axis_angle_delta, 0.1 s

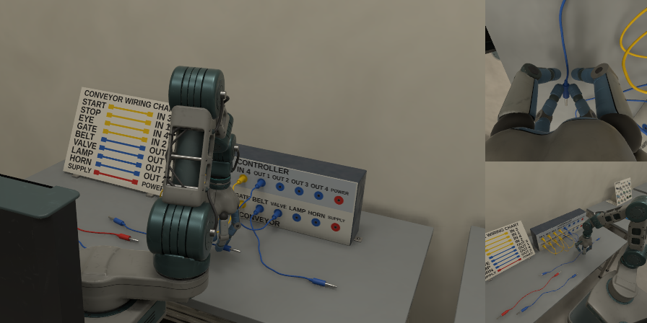R 423 -97 871, 0 0 -100, 67 -74 0, 26, tips 0 -26 158, 26 0 158, 0 19 159, -19 0 160. Base. Camera -749 -604 1625, 86 33 -38, 37 -93 5

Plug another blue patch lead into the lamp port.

position: -0.5 -4.9 0.0; rotation: 0.00 0.00 1.00 8.5; gripper: 1.1; thumb: 0.0 -0.1 0.0; index: 0.0 0.0 0.0; middle: 0.0 -1.4 -0.7; ring: 1.4 0.0 -0.7
base: 0.0 0.0 0.0
